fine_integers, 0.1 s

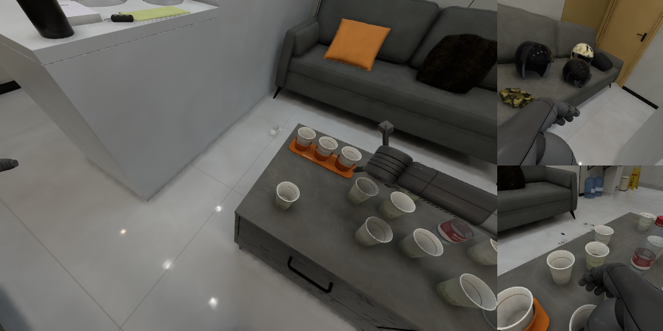R 624 -508 580, 51 -11 -85, -21 -98 0, 86, tips 15 -4 125, 21 97 126, 4 97 126, -12 98 122, -27 96 106. L 500 321 825, 80 22 -56, 27 -96 0, 96, tips 15 12 123, 21 -106 124, 4 -106 125, -13 -107 122, -28 -104 102. Base. Camera 328 -16 1030, 61 -15 -78, -14 -99 8
62366,-50815,57992,29486,-3181,8333,8598,1524,-383,12452,2119,9713,12556,381,9717,12559,-1248,9781,12186,-2724,9615,10647,50006,32097,82497,-26436,-3584,-14034,9600,1502,1199,12308,2112,-10566,12423,397,-10620,12530,-1257,-10690,12154,-2814,-10439,10221,0,0,0

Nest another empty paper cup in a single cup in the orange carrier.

60126,-50581,57024,29353,-3815,8139,8623,1546,-405,12455,2114,9707,12559,386,9737,12559,-1242,9803,12208,-2798,9763,10599,49991,32095,82464,-26447,-3588,-14022,9600,1502,1195,12310,2112,-10563,12425,397,-10616,12531,-1257,-10692,12153,-2814,-10437,10222,-7,1,-1
